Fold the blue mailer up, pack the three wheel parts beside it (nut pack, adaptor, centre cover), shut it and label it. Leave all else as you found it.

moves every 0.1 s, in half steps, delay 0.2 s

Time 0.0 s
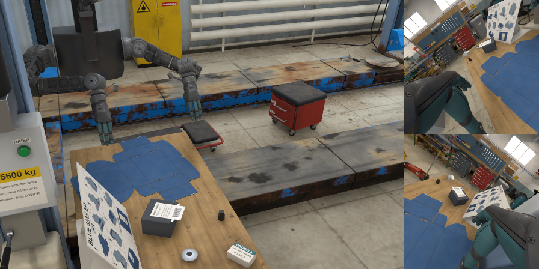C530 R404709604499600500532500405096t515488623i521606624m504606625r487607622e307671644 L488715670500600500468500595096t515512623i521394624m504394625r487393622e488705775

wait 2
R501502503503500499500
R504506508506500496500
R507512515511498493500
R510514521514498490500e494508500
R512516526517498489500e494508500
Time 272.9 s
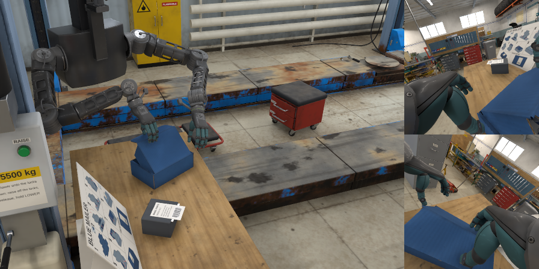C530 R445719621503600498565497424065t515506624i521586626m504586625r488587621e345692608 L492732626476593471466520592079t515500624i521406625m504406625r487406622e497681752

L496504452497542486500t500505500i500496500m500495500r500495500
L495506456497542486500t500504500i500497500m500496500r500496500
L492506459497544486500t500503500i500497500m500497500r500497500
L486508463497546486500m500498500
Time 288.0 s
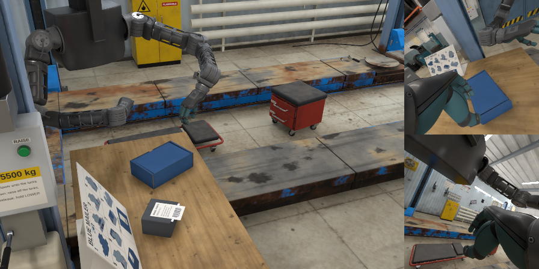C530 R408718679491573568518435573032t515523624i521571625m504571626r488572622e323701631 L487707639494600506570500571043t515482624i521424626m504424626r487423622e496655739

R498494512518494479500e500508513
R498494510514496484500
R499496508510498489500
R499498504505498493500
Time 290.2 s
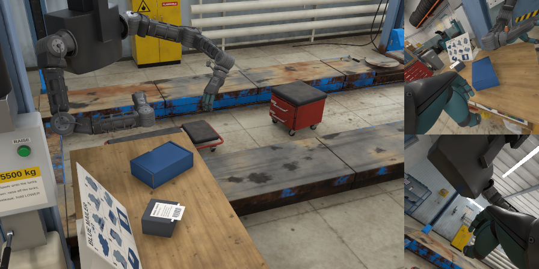C530 R423715691472562573478421558032t515523624i521571625m504571626r488572622e365703616 L512707679492600503539500592043t515482624i521424626m504424626r487423622e483655779

B509490580
B509491578
B507491575
B505491571
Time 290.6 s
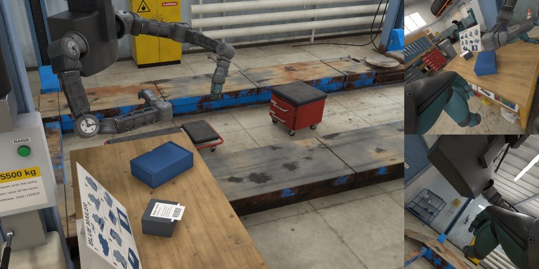C530 R429715699455562564465421551032t515523624i521571625m504571626r488572622e391703612 L519707710491600501516500599043t515482624i521424626m504424626r487423622e467655800

B505492567
B504492561
B502493553
B502495545
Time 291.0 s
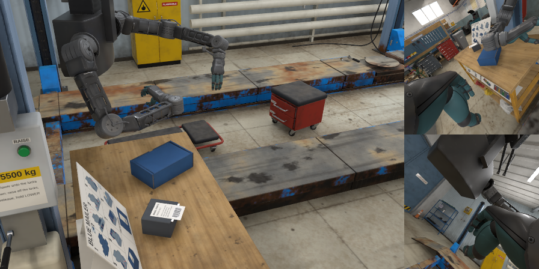C530 R431715708442562553455421542032t515523624i521571625m504571626r488572622e412703614 L517706737491600499495500600043t515482624i521424626m504424626r487423622e447655813

B502496537
B501497528
B500498518
hold
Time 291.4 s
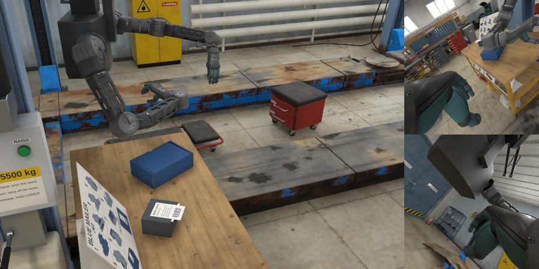C530 R432715714436562545450421536032t515523624i521571625m504571626r488572622e423703618 L512706754492600498482500598043t515482624i521424626m504424626r487423622e435655819

B501498502
B502494501
B503489503
B504483504
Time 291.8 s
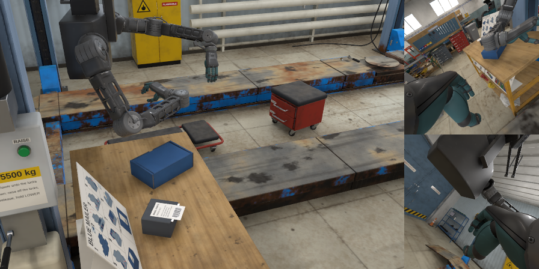C530 R431715714435562544449421535032t515523624i521571625m504571626r488572622e425703617 L511706756491600498479500598043t515482624i521424626m504424626r487423622e433655819

B505478506
B506473507
B507469509
B508464510
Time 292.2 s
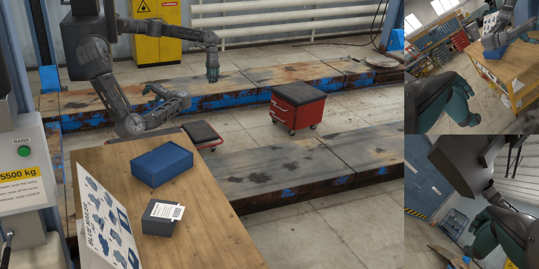C530 R434715707434562543448421534032t515523624i521571625m504571626r488572622e429703609 L513706750491600498478500598043t515482624i521424626m504424626r487423622e434655811

B509459511
B510455511
B510451512
B509448514
